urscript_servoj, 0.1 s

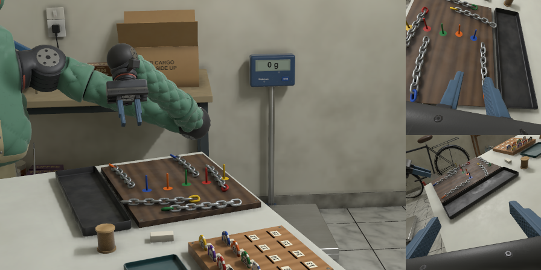R joints 49 43 -26 128 -102 65 9, 688 -109 186, 46 80 -39, 85 -53 -7, 110. L joints 45 56 -22 131 -122 91 37, 702 316 129, 70 -17 -69, -22 -97 2, 32. Torso joints 444. Camera 2372 -290 617, -86 42 -29, 45 89 -2
servoj([0.8602, 0.7569, -0.4601, 2.2365, -1.7853, 1.1372, 0.1590]) # right
rq_move(0) # right
servoj([0.7925, 0.9749, -0.3807, 2.2860, -2.1340, 1.5814, 0.6486]) # left
rq_move(180) # left
set_torso([0.444])

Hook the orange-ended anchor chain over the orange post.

servoj([0.8604, 0.7570, -0.4596, 2.2376, -1.7850, 1.1372, 0.1596]) # right
servoj([0.9227, 0.8840, -0.5108, 2.2048, -2.0565, 1.8461, 0.7527]) # left
